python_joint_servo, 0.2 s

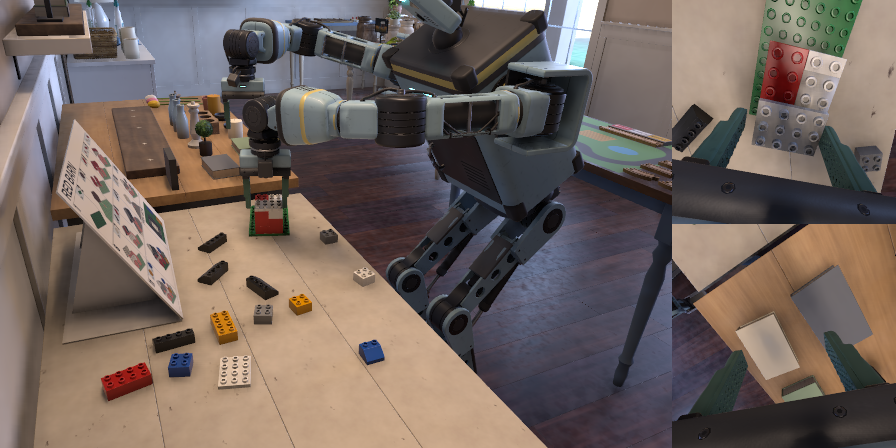R joints 141 49 -103 92 102 -90 -30, 559 -304 179, 1 0 -100, 95 -32 0, 77. L joints 124 4 -97 62 -86 84 -51, 601 -2 76, 1 -1 -100, -95 32 -1, 72. Torso joints 317. Base. Camera 936 1053 561, -39 -81 -44, -90 43 3
right.servo_j([2.459, 0.863, -1.793, 1.606, 1.773, -1.574, -0.521])
right.gripper.move(0.077)
left.servo_j([2.167, 0.062, -1.701, 1.080, -1.493, 1.458, -0.887])
left.gripper.move(0.072)
torso.move(0.317)
base.move(0.000, 0.000, 0.000)

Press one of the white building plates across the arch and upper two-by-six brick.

left.servo_j([2.160, 0.064, -1.705, 1.085, -1.497, 1.451, -0.884])
left.gripper.move(0.078)
